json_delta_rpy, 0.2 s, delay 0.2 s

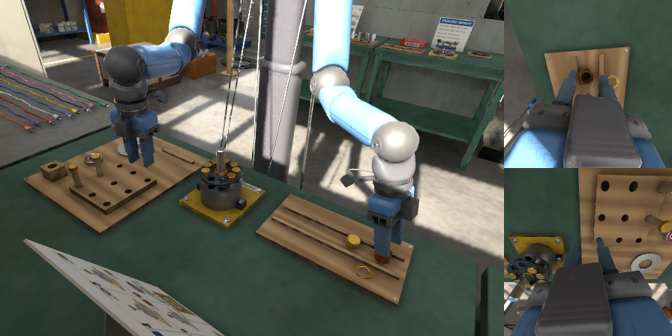R 564 -5 113, 0 1 -100, 20 -98 -1, 34. L 412 564 50, 6 24 -97, 97 -25 0, 44. Base. Camera 956 550 516, -71 -43 -55, -55 83 5

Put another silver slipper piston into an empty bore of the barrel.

{"right": {"position": {"x": 10.7, "y": -43.1, "z": -1.6}, "rotation": {"roll": 0.2, "pitch": 0.1, "yaw": -3.5}}, "left": {"grip": 0.48}}
